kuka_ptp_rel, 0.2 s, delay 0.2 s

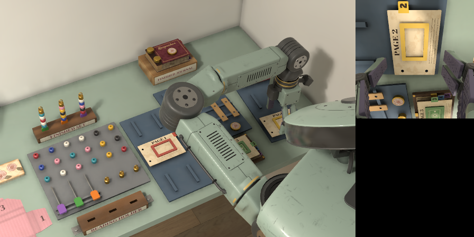R joints 4 105 90 106 76 86 8, 485 -408 46, 0 0 -100, -89 46 0, 91. Torso joints 618. Base. Camera -27 692 1328, 42 -52 -74, -76 -64 2

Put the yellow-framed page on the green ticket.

PTP_REL {A1 0.08, A2 -0.26, A3 0.35, A4 0.11, A5 0.35, A6 -0.28, A7 -0.12}
